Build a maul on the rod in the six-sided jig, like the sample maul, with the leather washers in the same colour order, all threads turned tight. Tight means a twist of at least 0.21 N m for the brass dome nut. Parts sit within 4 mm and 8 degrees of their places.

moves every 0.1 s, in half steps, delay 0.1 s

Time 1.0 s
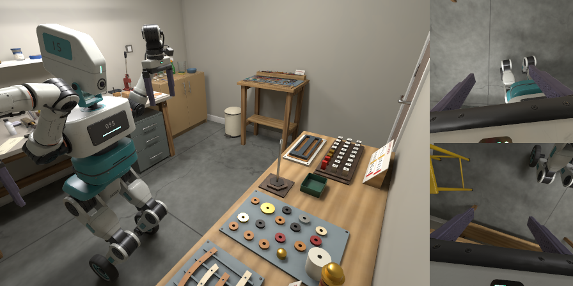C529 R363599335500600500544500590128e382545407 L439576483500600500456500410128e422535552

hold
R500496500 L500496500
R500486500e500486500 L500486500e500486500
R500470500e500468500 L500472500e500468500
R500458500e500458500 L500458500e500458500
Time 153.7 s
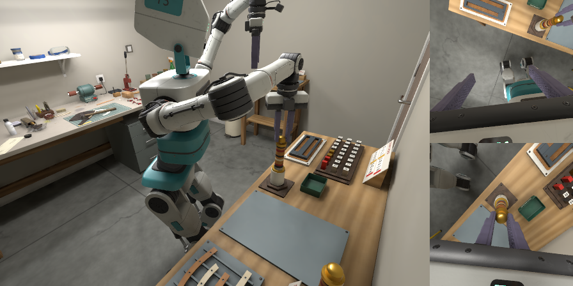C529 R558601424500600500599500486027e509541367 L542546493500600500479500402128e509504555

R501504501500608500500e493478507
R501504501500608500500
R500504500500608500500
R500504500500608500500
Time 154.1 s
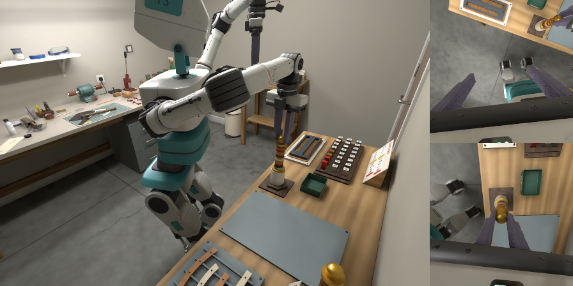C529 R557601424500600500549500413027e507535368 L542546493500600500479500402128e509504555

R501504501500608500500e492476509
R501504501500608500500
R501504501500608500500
R501504501500608500500
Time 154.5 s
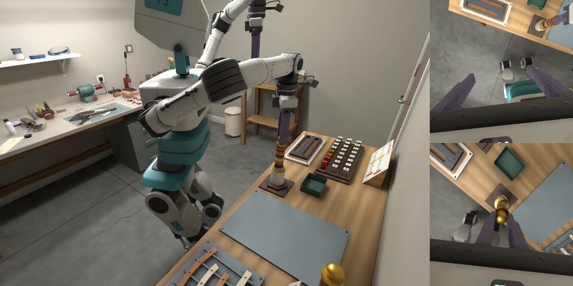C529 R557601424500600500480500402027e505532370 L542546493500600500479500402128e509504555

R503504500500608500500
R503502500500608500500e491472516
R503502500500608500500
R500502500500606500500
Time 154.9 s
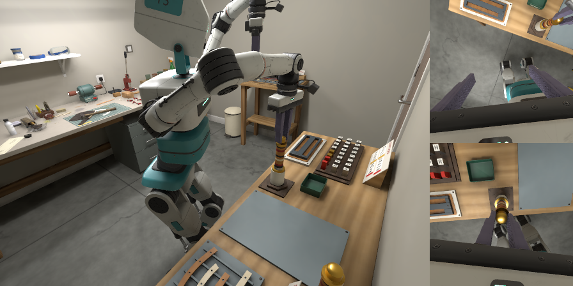C529 R558601424500600500415500447027e504527372 L542546493500600500479500402128e509504555

R500502500500606500500
R501502499500606500500
R501502499500600500500
R501502499500562500500e492482517
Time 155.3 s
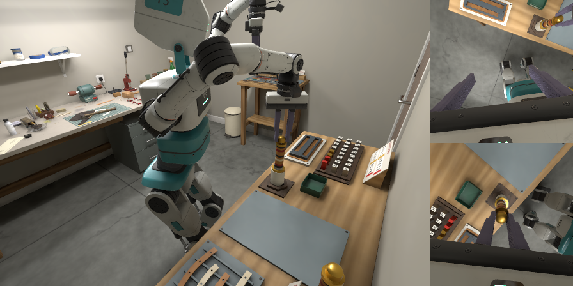C529 R558601424500600500405500533027e501520376 L542546493500600500479500402128e509504555

hold
R500502500499502501500
hold
R500502500500500500500
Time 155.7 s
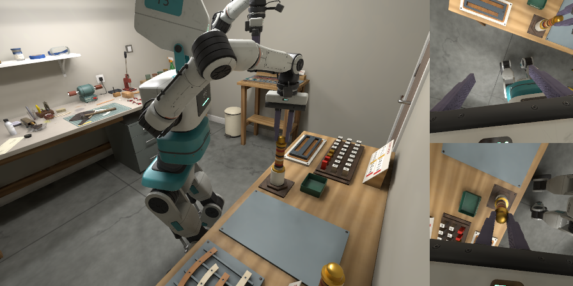C529 R558601424500600500409500541027e500519378 L542546493500600500479500402128e509504555

hold
R501502499500500500510
hold
hold
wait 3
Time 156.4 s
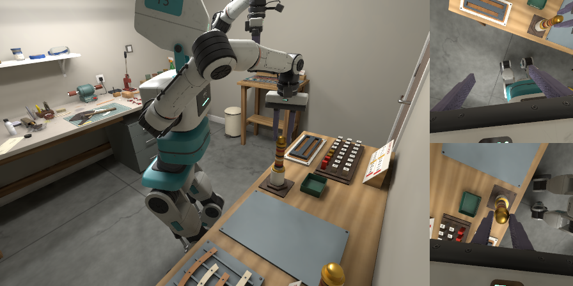C529 R558601424500600500409500542037e500519378 L542546493500600500479500402128e509504555

R499500501500492500500
R500500500500454500500
R500500500500414500500
R500500500500398500500
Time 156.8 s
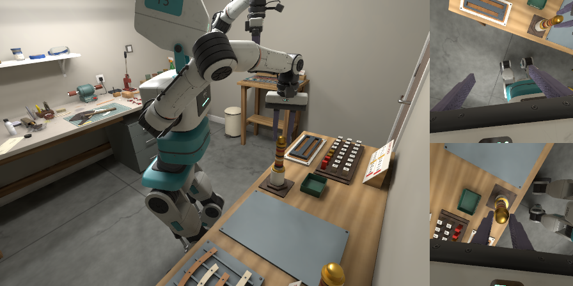C529 R558601424500600500404500528037e501520377 L542546493500600500479500402128e509504555

R500500500500396500500
R500500500500394500500
R500500500500394500500
R500500500500394500500e508520488
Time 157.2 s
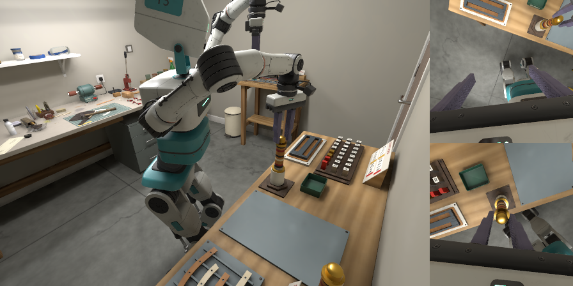C529 R558601424500600500413500451037e503526373 L542546493500600500479500402128e509504555

R500500500500394500500
R500500500500394500500
R500502500500394500500
R500500500500396500500
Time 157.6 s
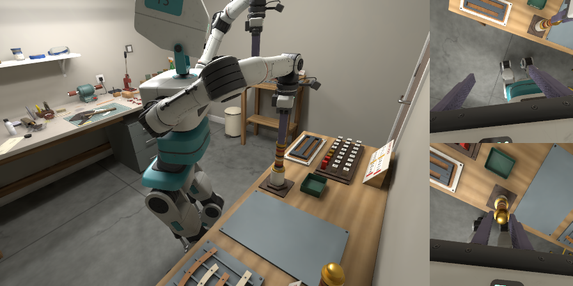C529 R558601424500600500475500403037e506531370 L542546493500600500479500402128e509504555

R500500500501396501500e505516494
R500500500501394501500
R500500500500394500500
R500500500500394500500
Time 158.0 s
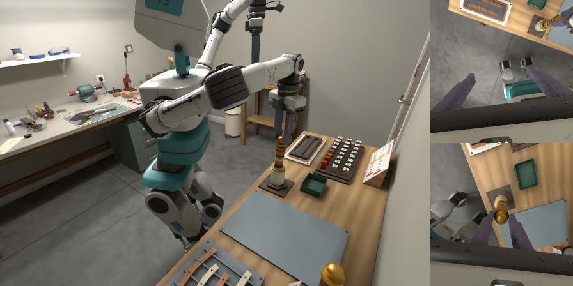C529 R558601424500600500552500415037e507536368 L542546493500600500479500402128e509504555

R500500500500394500500
R500500500500394500500e504514496
R500500500500394500500
R500500500500396500500
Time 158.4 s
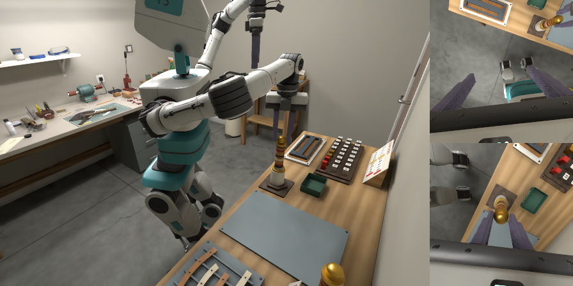C529 R558601424500600500599500489037e509541367 L542546493500600500479500402128e509504555

R500502500500396500500
R500502500500394500500
R500500500500394500500e504512498
R500500500500394500500
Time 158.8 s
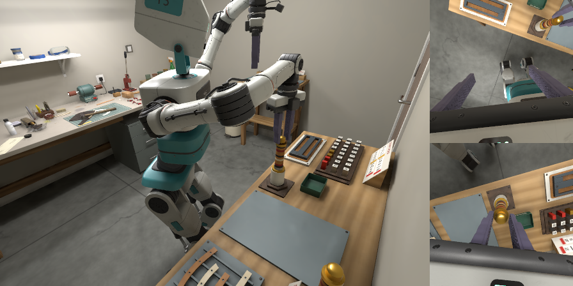C529 R558601424500600500583500556037e510544367 L542546493500600500479500402128e509504555

R500500500500394500500
R500500500500394500500
R500500500500402500500e504508501
R500500500500440500500
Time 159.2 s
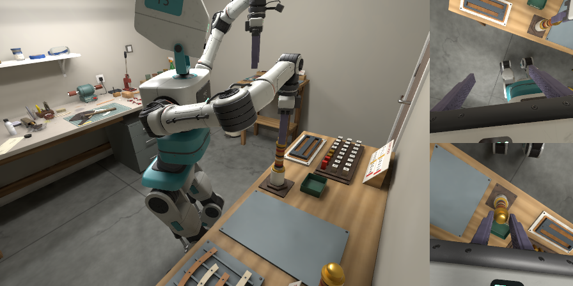C529 R558601424500600500517500599037e511548366 L542546493500600500479500402128e509504555

R500500500500478500500
hold
R500500500500500500464
hold
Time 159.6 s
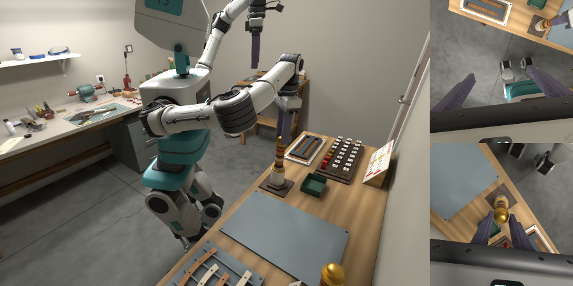C529 R558601424500600501490499599037e511548366 L542546493500600500479500402128e509504555

hold
hold
hold
hold
R500500500500508500500
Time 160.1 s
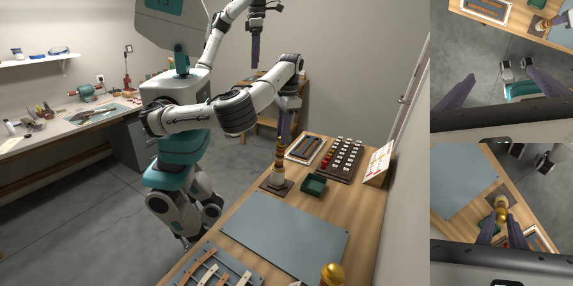C529 R558601424500600500490500599027e511548366 L542546493500600500479500402128e509504555

R500500500500546500500
R500500500500586500500
R500500500500602500500
R500500500499604501500e494482503
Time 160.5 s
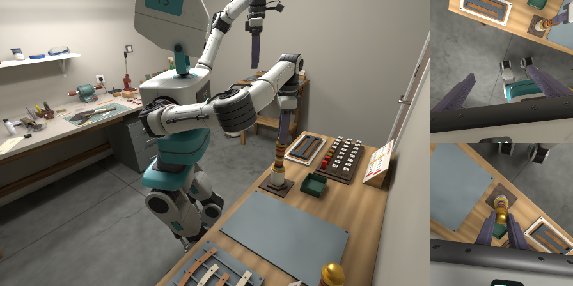C529 R558601424500600500533500594027e511547366 L542546493500600500479500402128e509504555

R500500500499606501500
R500500500500606500500
R500500500500606500500
R500500500500606500500e495478506
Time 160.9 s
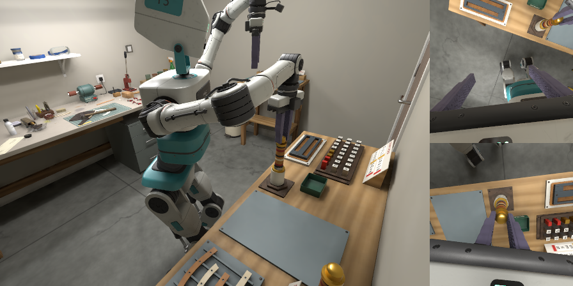C529 R558601424500600500586500551027e510544367 L542546493500600500479500402128e509504555

R500500500500606500500
R500500500500606500500
R500500500500606500500
R501500501500606500500
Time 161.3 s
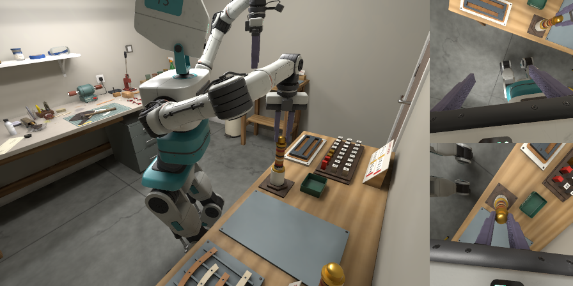C529 R558601424500600500593500464027e508539367 L542546493500600500479500402128e509504555

R501500501500606500500e493478507
R500500500500606500500
R500500500500606500500
R500500500500606500500
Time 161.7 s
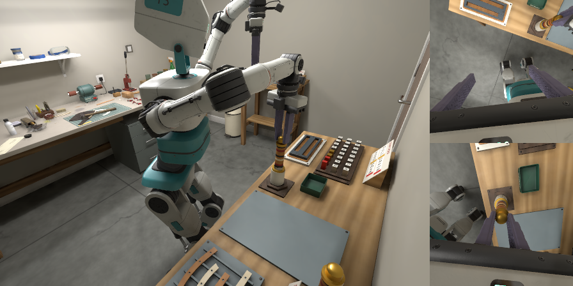C529 R558601424500600500538500408027e507535369 L542546493500600500479500402128e509504555

R500500500500606500500e490476507
R500500500500606500500
R500500500500606500500
R501500499500606500500
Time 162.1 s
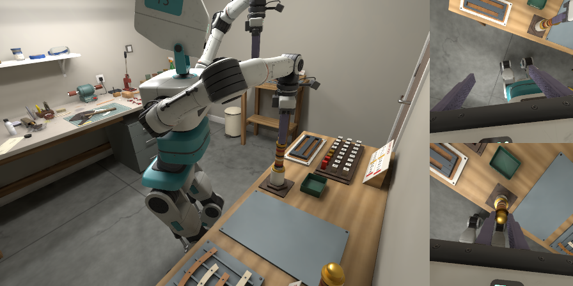C529 R558601424500600500469500405027e505531370 L542546493500600500479500402128e509504555

R501500499500606500500
R500500500500606500500e488472516
R501500501499604499500
R500500500499606499500
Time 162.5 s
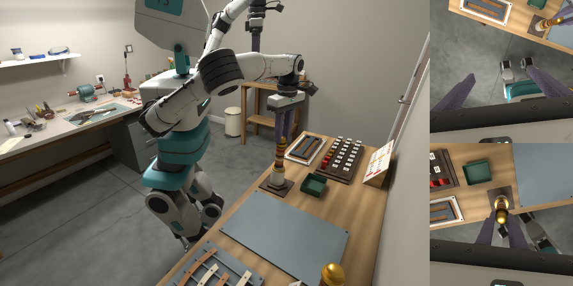C529 R558601424500600500410500457027e503526373 L542546493500600500479500402128e509504555

R501500499500606500500
R501500499500598500500
R501500499500562500500
hold
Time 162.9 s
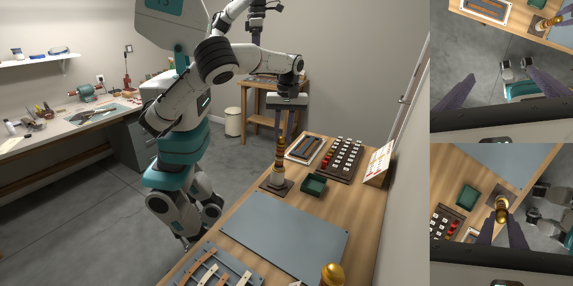C529 R558601424500600500405500533027e501521376 L542546493500600500479500402128e509504555

hold
hold
R500500500499500499510
hold
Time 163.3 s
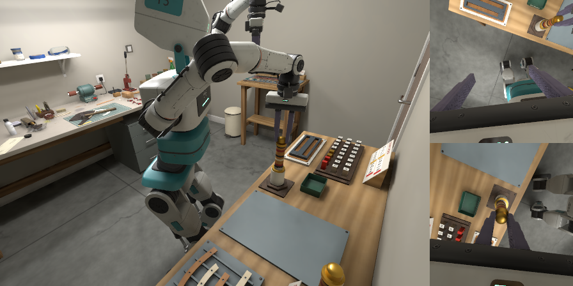C529 R558601424500600500409500542027e501520377 L542546493500600500479500402128e509504555

hold
hold
hold
hold
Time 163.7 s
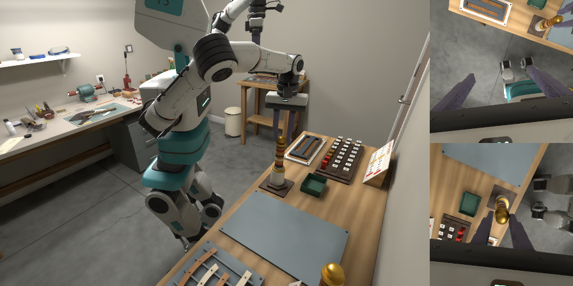C529 R558601424500600500409500542037e501520377 L542546493500600500479500402128e509504555

R500500500500476500500
R500500500500432500500
R500500500500404500500
R500500500500396500500e509520487
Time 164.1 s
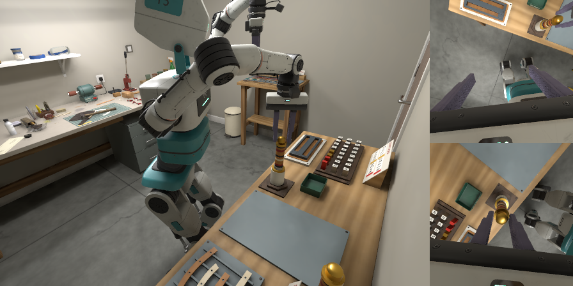C529 R558601424500600500400500509037e502522375 L542546493500600500479500402128e509504555

R500500500500394500500
R500500500500394500500
R500500500500394500500
R500500500500394500500
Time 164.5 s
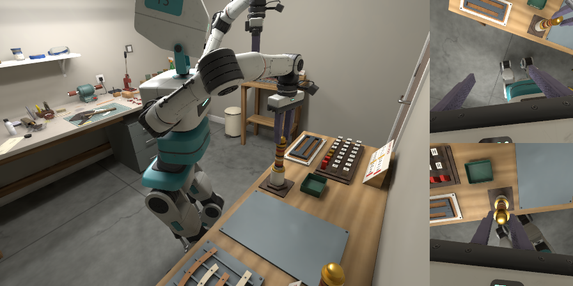C529 R558601424500600500424500435037e504527372 L542546493500600500479500402128e509504555

R500500500500396500500
R500500500500396500500e507518493
R500500500500394500500
R500500500500394500500
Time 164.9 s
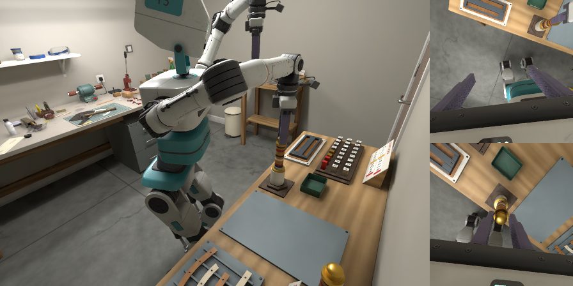C529 R558601424500600500494500400037e506532370 L542546493500600500479500402128e509504555

R500500500500394500500
R499502501500394500500
R500502500500394500500e507516495
R500500500500394500500
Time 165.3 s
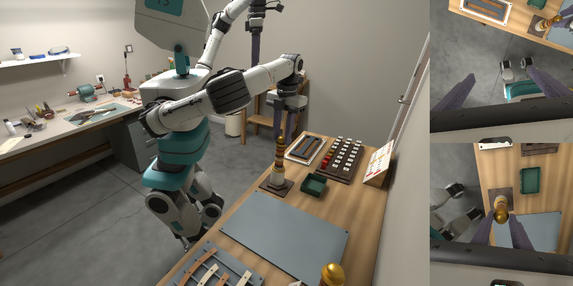C529 R558601424500600500568500427037e508537368 L542546493500600500479500402128e509504555

R500498500500394500500
R500500500500396500500
R500502500499396501500
R500500500499394501500e506512500
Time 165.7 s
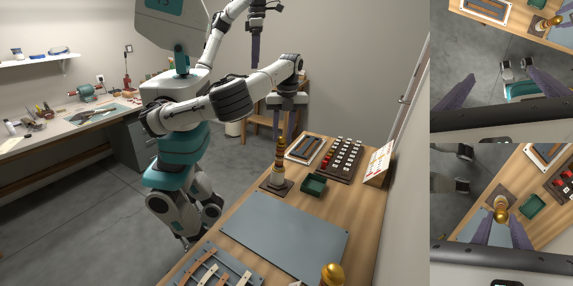C529 R558601424500600500600500498037e509541367 L542546493500600500479500402128e509504555

R500500500500394500500
R500500500500394500500
R500500500500394500500
R500500500500394500500e506510503
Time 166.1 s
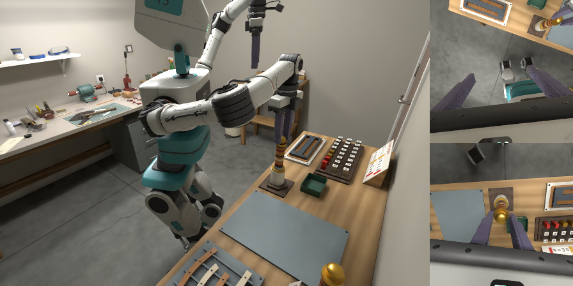C529 R558601424500600500570500571037e510545366 L542546493500600500479500402128e509504555

R500500500500394500500
R500500500500394500500
R500500500499420501500
R500500500500462500500
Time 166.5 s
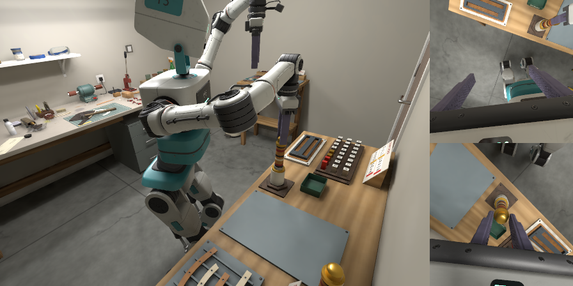C529 R558601424500600500495500600037e512548366 L542546493500600500479500402128e509504555

R500500500500490500500
hold
R500500500500500500463
hold
hold
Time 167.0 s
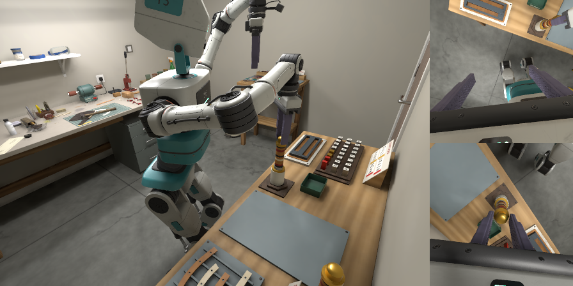C529 R558601424500600500490500599037e512549366 L542546493500600500479500402128e509504555

hold
hold
hold
R500500500500524500500
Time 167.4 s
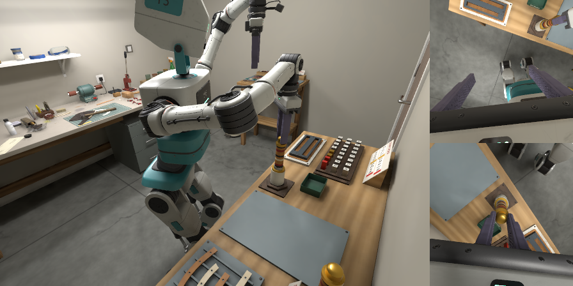C529 R558601424500600500490500599027e512549366 L542546493500600500479500402128e509504555

R500502500500568500500
R500502500500596500500e494482500
R500502500500604500500
R500502500500606500500
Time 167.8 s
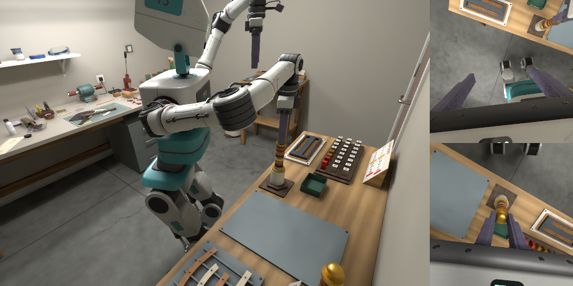C529 R558601424500600500542500591027e511547366 L542546493500600500479500402128e509504555

R500502500500606500500
R500502500500606500500
R500502500500606500500e493480505
R500502500500606500500
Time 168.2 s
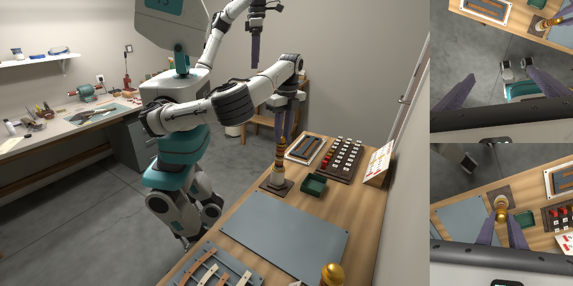C529 R558601424500600500597500523027e510542367 L542546493500600500479500402128e509504555

R500502500500606500500
R500502500500606500500
R501502501500606500500
R501502501500606500500e493478505
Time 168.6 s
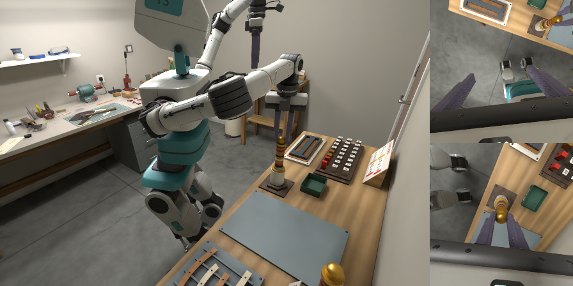C529 R558601424500600500584500446027e508539368 L542546493500600500479500402128e509505555

R500502500500606500500
R500502500500606500500
R503502500500606500500
R503502500500606500500e490476510
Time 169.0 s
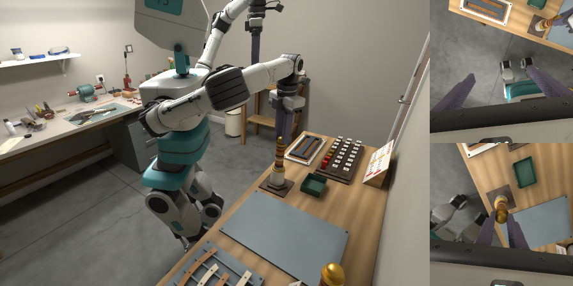C529 R558601424500600500528500404027e507536368 L542546493500600500479500402128e509504555

R500502500500606500500
R500502500500606500500
R501502499500606500500
R501502499500606500500
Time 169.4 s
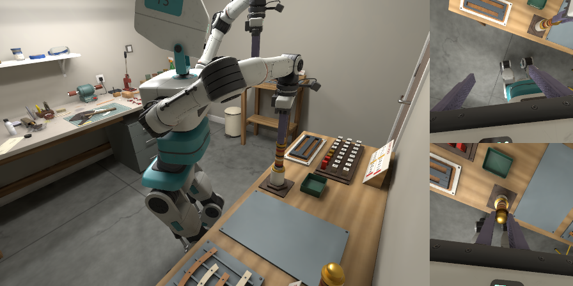C529 R558601424500600500451500413027e505531370 L542546493500600500479500402128e509505555

R501502499500606500500
R501502499500606500500e489472517
R500502500500606500500
R500502500500606500500
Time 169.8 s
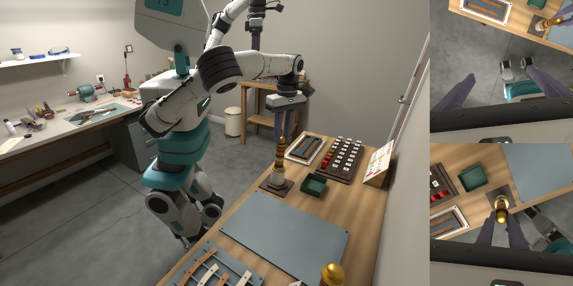C529 R558602424500600501403500476027e503526373 L542546493500600500479500402128e509505555

R501502499499604501500
R501502499499582501500
R501502499500540500500
hold
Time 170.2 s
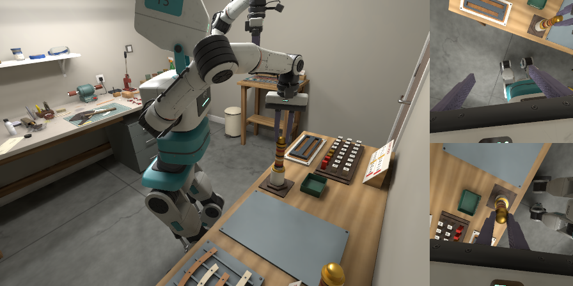C529 R558602424500600500409500541027e501521376 L542546493500600500479500402128e509505555

hold
R500502500500500500510
hold
hold
hold
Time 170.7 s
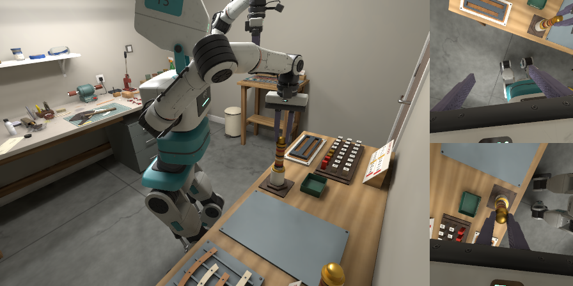C529 R558602424500600501409500542027e501521377 L542546493500600500479500402128e509505555

hold
R500500500500498500500
R500498500500490500500
R500498500500454500500
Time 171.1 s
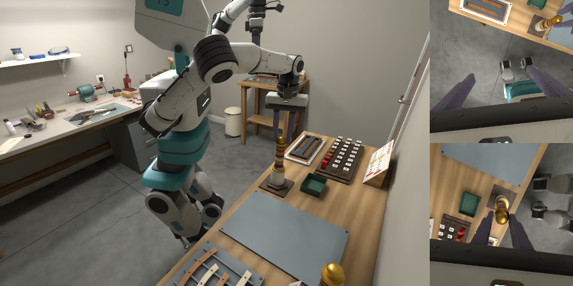C529 R558602424500600500409500541037e501521376 L542546493500600500479500402128e509505555

R500500500500416500500
R500500500500398500500
R500500500500394500500
R500500500500394500500e508518488
